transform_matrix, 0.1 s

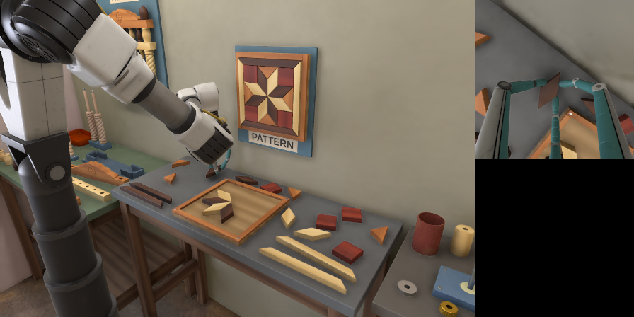R 584 -3 29, 10 0 -100, 9 -100 1, 34, tips 0 -26 199, 15 9 197, -22 15 199. Base. Camera -253 -787 563, 71 58 -40, 62 -78 -4
matrix: 0.991 0.094 0.100 0.584 0.094 -0.996 0.003 -0.003 0.099 0.007 -0.995 0.029; gripper: 0.034; thumb: 0.000 -0.026 0.199; index: 0.015 0.009 0.197; middle: -0.022 0.015 0.199
base: 0.000 0.000 0.000

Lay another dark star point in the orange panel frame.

matrix: 0.980 0.172 0.098 0.567 0.171 -0.985 0.012 -0.037 0.099 0.005 -0.995 0.057; gripper: 0.020; thumb: 0.000 -0.020 0.198; index: 0.015 0.008 0.196; middle: -0.016 0.007 0.197
